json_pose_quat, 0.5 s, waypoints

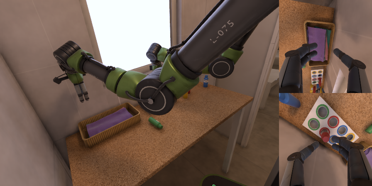R 574 -235 138, -1 6 -100, -33 94 6, 33, tips 0 -25 145, 12 24 147, -12 24 147. L 760 201 248, 17 -8 -98, 88 -43 19, 42, tips 0 30 145, 12 -29 147, -12 -29 147. Base. Camera 189 519 517, 52 -72 -45, -84 -53 -13
{"right": {"position": [0.574, -0.235, 0.138], "rotation": [0.001, -0.166, 0.986, 0.031], "gripper": 0.033, "thumb": [0.000, -0.025, 0.145], "index": [0.012, 0.024, 0.147], "middle": [-0.012, 0.024, 0.147]}, "left": {"position": [0.760, 0.201, 0.248], "rotation": [0.080, 0.844, 0.528, 0.051], "gripper": 0.042, "thumb": [0.000, 0.030, 0.145], "index": [0.012, -0.029, 0.147], "middle": [-0.012, -0.029, 0.147]}, "base": [0.000, 0.000, 0.000]}

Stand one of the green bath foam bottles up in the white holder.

{"right": {"position": [0.562, -0.254, 0.153], "rotation": [0.001, -0.153, 0.988, 0.016], "gripper": 0.035, "thumb": [0.000, -0.026, 0.145], "index": [0.012, 0.026, 0.147], "middle": [-0.012, 0.025, 0.147]}, "left": {"position": [0.727, 0.188, 0.244], "rotation": [0.079, 0.871, 0.478, 0.081], "thumb": [0.000, 0.031, 0.145], "middle": [-0.012, -0.029, 0.146]}}
